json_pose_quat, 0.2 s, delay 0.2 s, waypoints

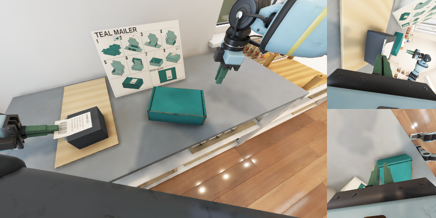R 615 -148 163, 0 0 -100, -100 -2 0, 12. L 341 408 96, 52 -71 -48, 28 -39 88, 2. Base. Head 9 52. Camera 205 11 452, 61 9 -78, 15 -99 0
{"right": {"position": [0.615, -0.148, 0.163], "rotation": [0.001, 0.714, -0.700, 0.000], "gripper": 0.012}, "left": {"position": [0.341, 0.408, 0.096], "rotation": [0.483, 0.820, 0.264, 0.160], "gripper": 0.002}, "base": [0.000, 0.000, 0.000], "head": [0.151, 0.901]}

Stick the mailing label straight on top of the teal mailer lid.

{"right": {"position": [0.615, -0.147, 0.163]}, "left": {"position": [0.344, 0.404, 0.128], "rotation": [0.473, 0.823, 0.271, 0.159], "gripper": 0.000}}
